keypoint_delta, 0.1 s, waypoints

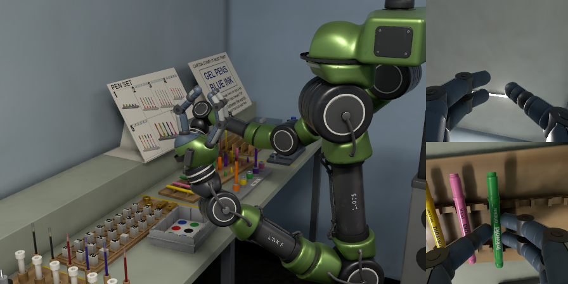R -72 653 1643, -2 100 1, 53 1 85, 7, tips 0 -13 146, 12 12 147, -12 11 147. L -16 198 919, 17 -98 -14, -92 -21 34, 16, tips 0 17 145, 12 -16 146, -12 -16 147. Base. Camera 1545, 0 30 95, 100 0 0

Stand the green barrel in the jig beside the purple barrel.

R601473489429482548420483536t500502500i500497499m500497499 L501500499499500501499499501t500500500i500500500m500500500 B500500500
